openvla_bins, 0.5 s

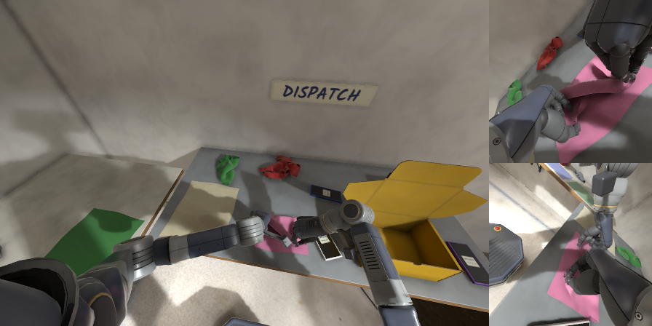R 203 292 641, 0 74 67, -99 -11 12, 0, tips 14 48 122, 17 58 124, 7 45 63, -10 43 56, -22 42 51. L 69 270 693, 0 74 67, -37 62 -69, 16, tips 15 -25 124, 15 -69 126, 6 -43 74, -10 -40 66, -22 -39 60. Base. Head 10 42. Camera 684, 0 -74 -67

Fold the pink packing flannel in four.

128 128 128 128 128 128 0 128 128 128 128 128 128 128 128 128 128 128 128 128 128 128 130 126 131 128 128 128 17 128 122 128 129 135 128 128 128 128 128 128 128 128 128 128 128 128 128 128 128
